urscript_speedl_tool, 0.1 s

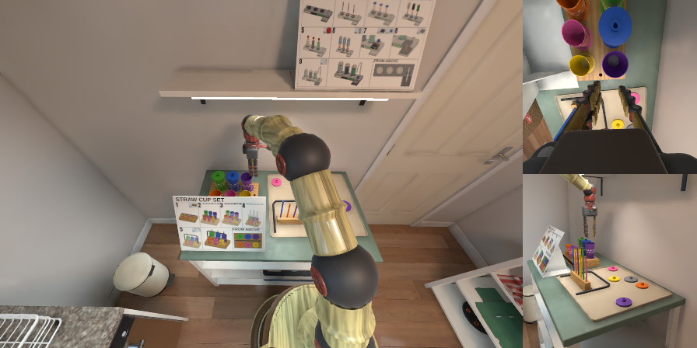R -39 682 637, 0 100 0, 5 0 100, 37. Base. Camera 916, 0 75 67, 100 0 0

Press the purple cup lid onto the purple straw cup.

speedl(in_tool([-0.231, -0.026, 0.046, 0.00, 0.00, 0.00]), a=5)
rq_move(184)
set_base([0.000, 0.000, 0.00])
